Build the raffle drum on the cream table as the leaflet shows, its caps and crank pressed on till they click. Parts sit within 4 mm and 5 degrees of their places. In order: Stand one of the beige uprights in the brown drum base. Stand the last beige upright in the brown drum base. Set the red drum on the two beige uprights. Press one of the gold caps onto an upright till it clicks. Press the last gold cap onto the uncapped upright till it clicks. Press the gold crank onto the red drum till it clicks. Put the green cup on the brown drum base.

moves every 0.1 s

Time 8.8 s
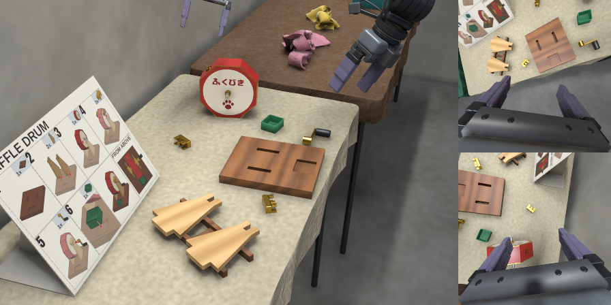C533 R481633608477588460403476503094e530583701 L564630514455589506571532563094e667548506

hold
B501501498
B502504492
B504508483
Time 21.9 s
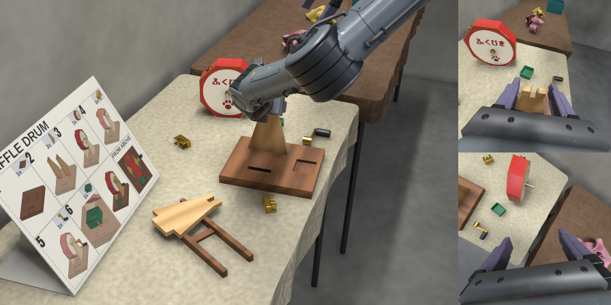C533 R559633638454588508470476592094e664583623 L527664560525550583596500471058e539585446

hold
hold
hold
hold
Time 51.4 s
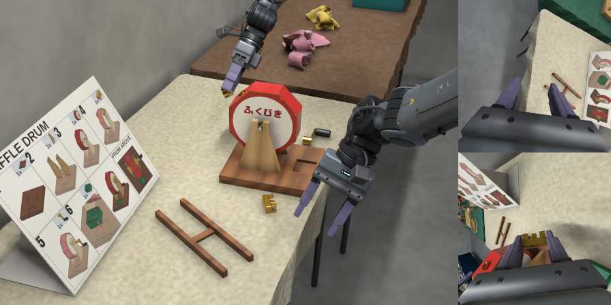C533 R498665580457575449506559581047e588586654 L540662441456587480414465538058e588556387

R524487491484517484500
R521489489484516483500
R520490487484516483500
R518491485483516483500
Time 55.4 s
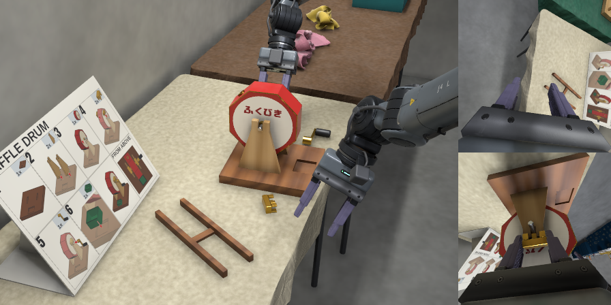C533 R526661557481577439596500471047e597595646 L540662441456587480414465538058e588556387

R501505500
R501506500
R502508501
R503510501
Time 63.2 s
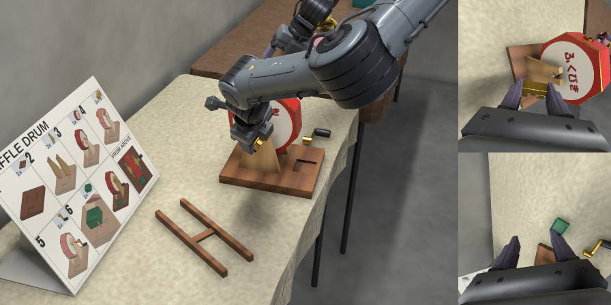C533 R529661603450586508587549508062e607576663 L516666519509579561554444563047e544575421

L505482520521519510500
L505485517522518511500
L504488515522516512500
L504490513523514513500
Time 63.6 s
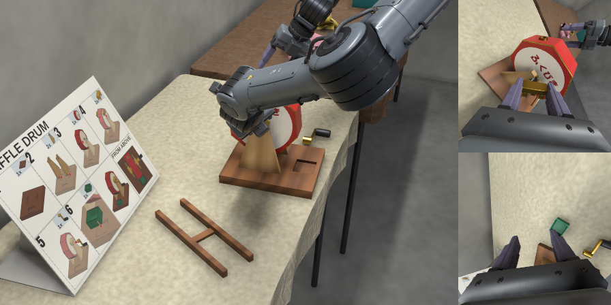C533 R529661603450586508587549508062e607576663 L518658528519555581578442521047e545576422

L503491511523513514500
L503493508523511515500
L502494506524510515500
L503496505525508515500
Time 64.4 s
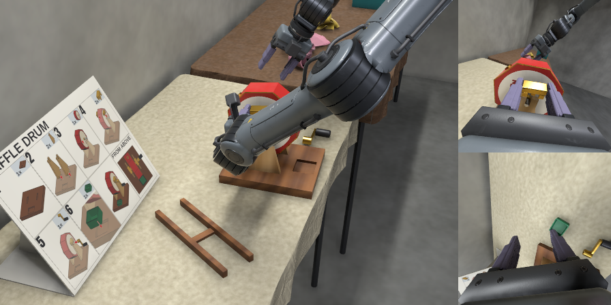C533 R529661603450586509587549508062e607576663 L519653533528502596596490472047e546587433

L501500501511500507500
L500499500506500504500
hold
hold
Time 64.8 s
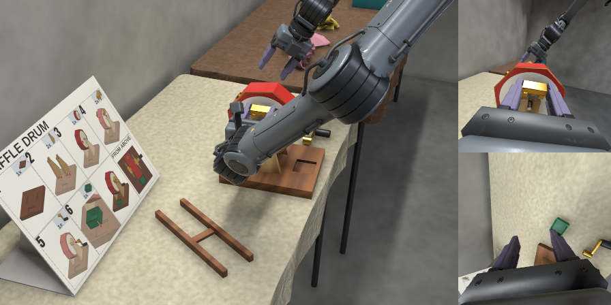C533 R529661603450586508587549508062e607576663 L520653533529494596596500471047e547590437

hold
hold
L499505501500500499500
L498510501
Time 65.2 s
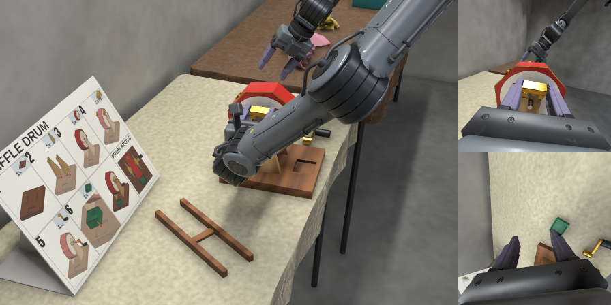C533 R529661603450586508587549508062e607576663 L519654533529494596596500471047e547590438

L499510502
L500507501
L501504501
L501502502
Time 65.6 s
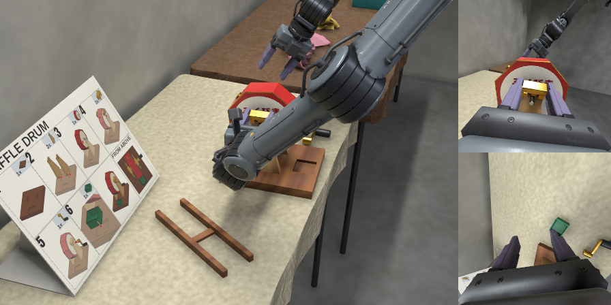C533 R529661603450586508587549508062e607576663 L519657534529494596596500471047e547592441

L501501503499500500500
L501500503498500501500
L501500503493500502500
L500500503487500504500
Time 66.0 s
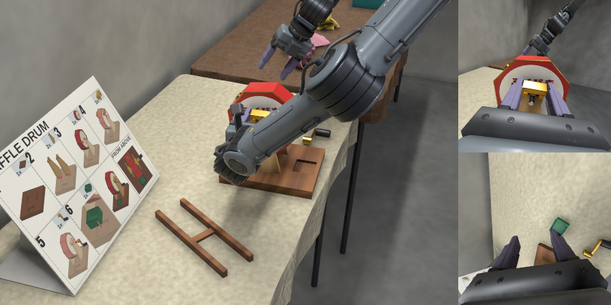C533 R529661603450586508587549508062e607576663 L520657536529502596596499471047e546591439

L500500503485501505500
L501501502485501505500
L501502503485500505500
L500502502486500504500
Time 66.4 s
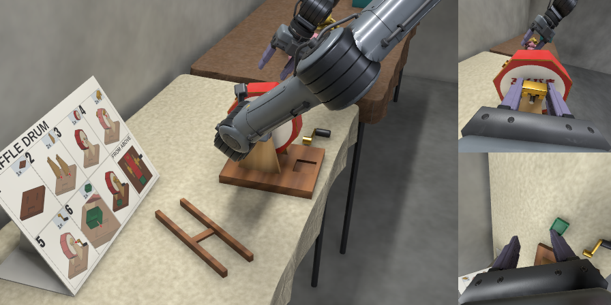C533 R529661603450586508587549508062e607576663 L520658537528526592596500471047e542582432

L500502500491500503500
L499504499
L500505499
L500505500
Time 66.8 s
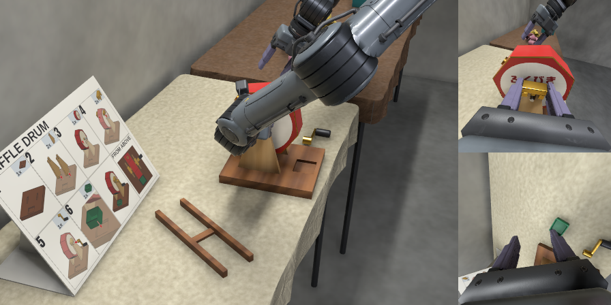C533 R529661603450586508587549508062e607576663 L520659536528531591596500471047e540580432

L501505499
L501506499
L502508498
L503511498
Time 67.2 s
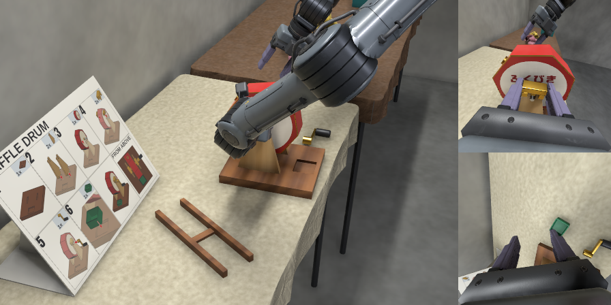C533 R529661603450586508587549508062e607576663 L520660536528529591596500471047e541581433

L503514497
L504516497
hold
hold
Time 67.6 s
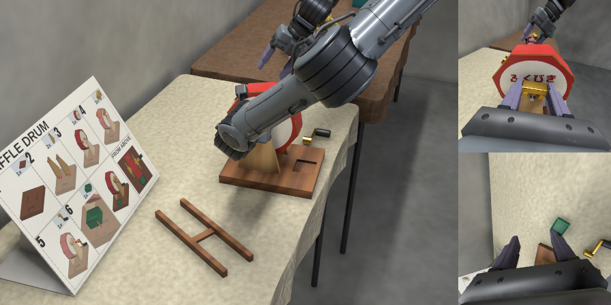C533 R529661603450586508587550508062e607576663 L520660536528527592596501471047e541581433

hold
L503512498
L502508499
L501504499
L500501500497500500515
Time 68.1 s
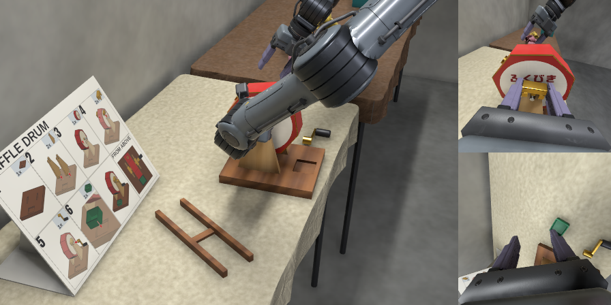C533 R529661603450586509587549508062e607576663 L520660537528529591596500471047e541581433

L500500499
hold
hold
hold
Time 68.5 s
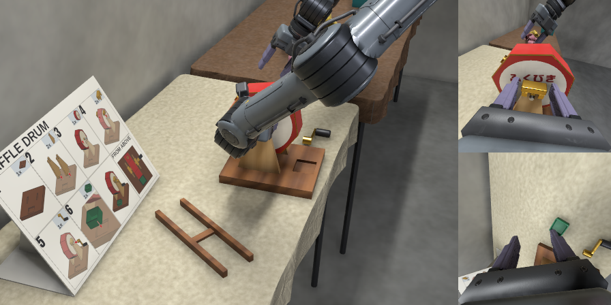C533 R529661603450586508587549508062e607576663 L520660536528530591596500471062e540580432

hold
hold
hold
R503504497502494500500 L496496489499499500500
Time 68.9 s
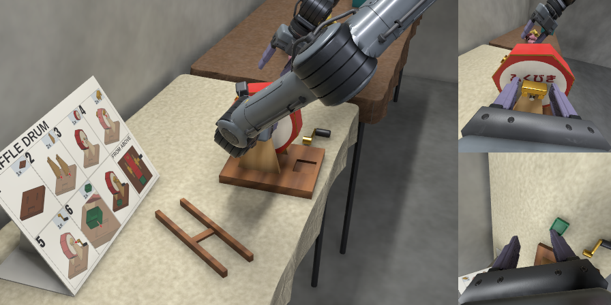C533 R529661603450586508586549509062e607576663 L520660536528531591596500471062e540580432

R507509494504488500532 L491490478498498501500
R513516489505483501500 L484481469490494502500
R519521486507479501500 L480472468482490503500
R523522484509478500500 L478467470479486504500
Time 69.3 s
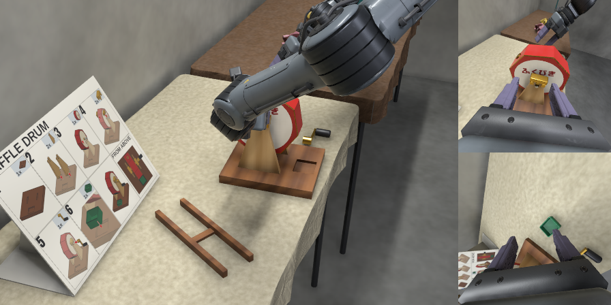C533 R536669598448585502580548537079e607577663 L513650523516549586598499482062e542569419

R525521482511478500500 L479467472478483503500
R527519481513478500500 L480467476479480502500
R528517481515479499500 L481467479480479502500
R527514481516481498500 L482468480482478502500
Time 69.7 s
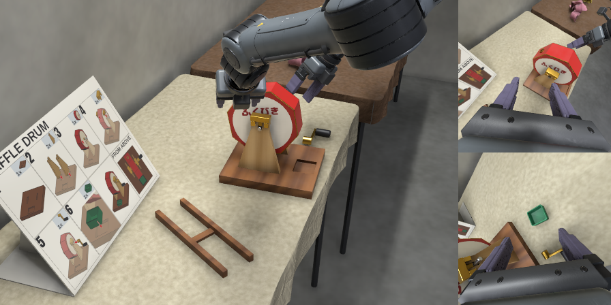C533 R548677590448585502563536568094e609584658 L504635512490573568599501513062e546555407

R526513482516483497500 L482468480483476503500
R526513482516484496500 L481469477485475504500
R524512483516484496500 L479470474486475505500
R520512485515485497500 L477471468487475505500
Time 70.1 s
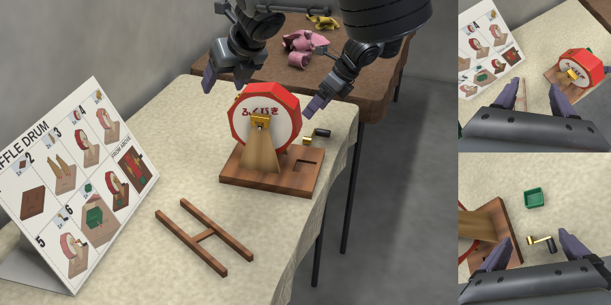C533 R559682582451587510545515588094e610595647 L496622501465584541587513547062e546546404

R516512488514487497500 L476474464488475506500
R511511492511490497500 L482482466490475507500
R505509496507493497500 L489489473493477508500
R502505501504497499500 L496495484497482507500e492495508
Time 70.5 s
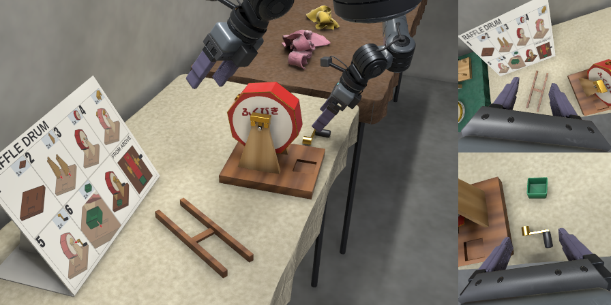C533 R563686580452586516533500595094e610601639 L489614488446583515563529572062e543540405

R500502501 L500500492499488505500
L501501497499494503500
hold
hold
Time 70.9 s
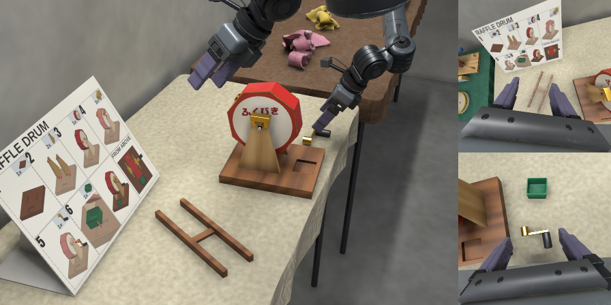C533 R563687580452586517533500594094e610602638 L490614486441581510556532577062e541540407

hold
R497511501
R494522502500499499500 L500500500
R492526503
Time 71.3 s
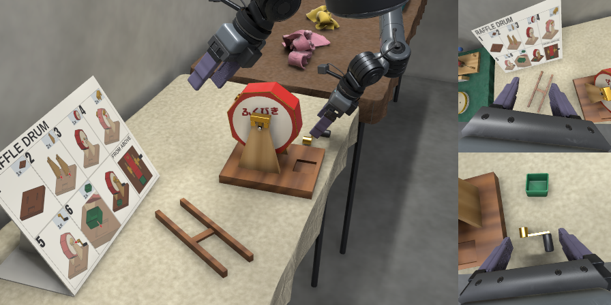C533 R561693580453586516532500595094e610602638 L490614486442581509556532576062e541540407

R493524503
R495519502
R496514501
R497507501
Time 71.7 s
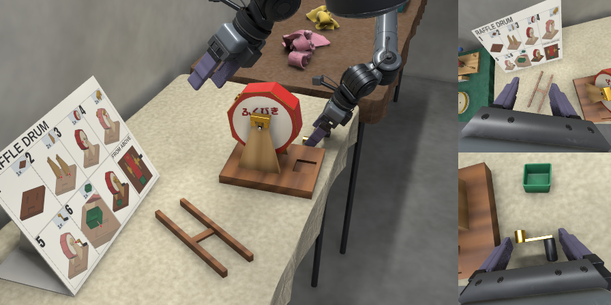C533 R559701581453587516532500595094e609603636 L490614486442581509556532576062e541540407

R499502500
hold
R501500500499500499460
R500500500499500499460
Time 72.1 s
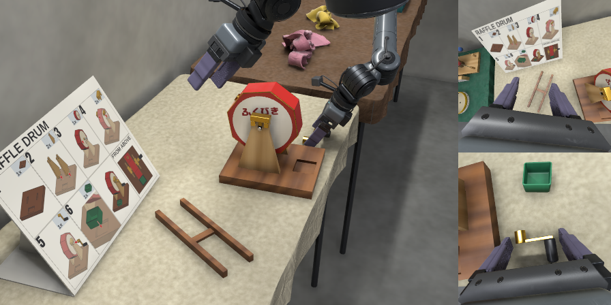C533 R559701581453587516532500595094e609603636 L490614486442581509556532576062e541540407

R500500501500500500460
hold
R500500499500500500460
R500500500500500500460
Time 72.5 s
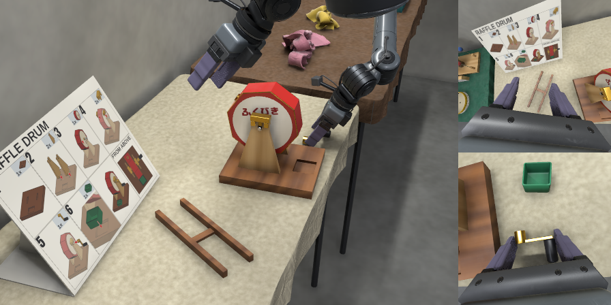C533 R559701581453587516532500595076e609603636 L490614486442581510556532576062e541540407

R500500500500500500490
R500500500500500500490
R500500500500500500490
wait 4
R500491500499500500500
R500482499497499500500
R499475497492497500500
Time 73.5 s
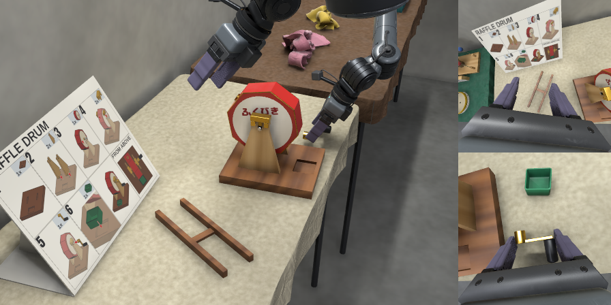C533 R559696580453588512531504595076e609601639 L490614486442581510556532576062e541540407

R499471493486495501500
R498471488483494501500
R498475483483494501500
R497484481487495500500
